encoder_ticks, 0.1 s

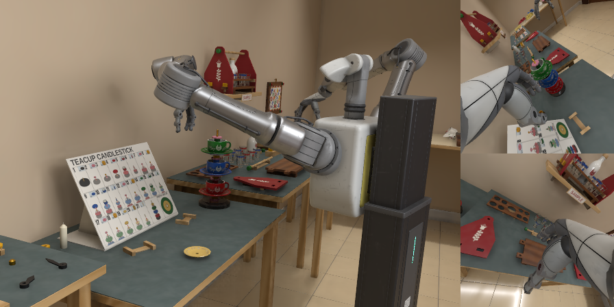R joints 7 144 -31 107 -22 29 156, 502 -486 331, 0 0 -100, 100 0 0, 104, tips 9 -10 133, 25 112 135, 7 113 135, -11 113 131. L joints 104 74 -78 103 129 -63 -25, 611 191 342, 0 0 -100, -27 96 0, 51, tips 13 -17 134, 26 -84 136, 7 -85 136, -11 -44 71. Torso joints 558. Base. Camera -585 1363 570, 63 -76 -19, -76 -65 5
2129,3692,1691,3269,1802,2379,3818,104,9,-10,133,25,112,135,7,113,135,-11,113,131,3227,2887,1155,3214,3521,1332,1760,51,13,-17,134,26,-84,136,7,-85,136,-11,-44,71,558,0,0,2048

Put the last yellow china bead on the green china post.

2129,3693,1692,3268,1803,2380,3819,104,9,-10,133,25,112,135,7,113,135,-11,113,131,3215,2954,1145,3222,3513,1326,1761,51,13,-18,134,26,-85,135,7,-85,136,-11,-44,70,557,0,0,2048
